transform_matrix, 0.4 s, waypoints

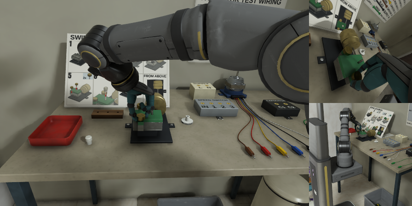R 395 318 939, 0 0 -100, 55 -83 0, 13, tips 13 21 105, 12 57 105, 6 37 62. Base. Camera -33 319 1179, 90 -8 -42, -7 -100 4
matrix: 0.832 0.554 0.002 0.395 0.554 -0.832 0.005 0.318 0.004 -0.003 -1.000 0.939; gripper: 0.013; thumb: 0.013 0.021 0.105; index: 0.012 0.057 0.105; middle: 0.006 0.037 0.062
base: 0.000 0.000 0.000

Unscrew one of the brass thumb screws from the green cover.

matrix: 0.832 0.554 0.002 0.395 0.554 -0.832 0.004 0.317 0.004 -0.003 -1.000 0.939; gripper: 0.000; thumb: 0.014 0.037 0.101; index: 0.015 0.043 0.102; middle: 0.006 0.037 0.059
